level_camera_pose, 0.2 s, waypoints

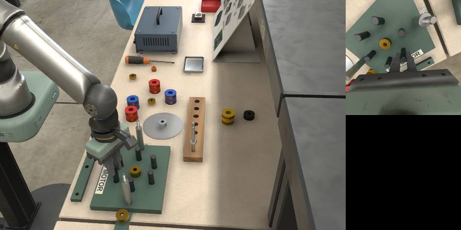R -184 712 650, 0 100 0, -58 0 -81, 15. Camera 782, -3 64 77, 100 4 0
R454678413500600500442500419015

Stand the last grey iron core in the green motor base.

R454680412500600500442500419000
